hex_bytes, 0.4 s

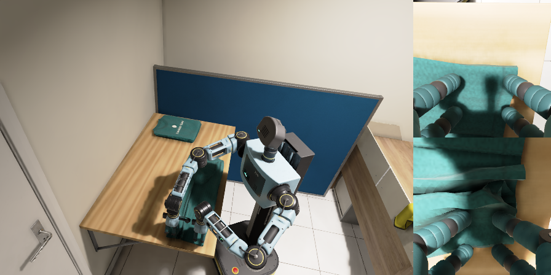R -87 1231 736, -4 100 -2, -19 -2 -98, 18, tips 19 -18 131, 19 17 131, -19 17 131, -19 -17 131. L 63 1219 701, 0 100 0, -19 0 -98, 39, tips 18 28 131, 19 -28 131, -19 -28 131, -19 28 131. Base. Camera 1259, 5 62 78, 100 -8 0

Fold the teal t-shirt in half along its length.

7BE7FD71F8538677FBA4E8007DA8008008338008008338008007CD800800800800800800800A5A800800800800800800800800800800800800800800800
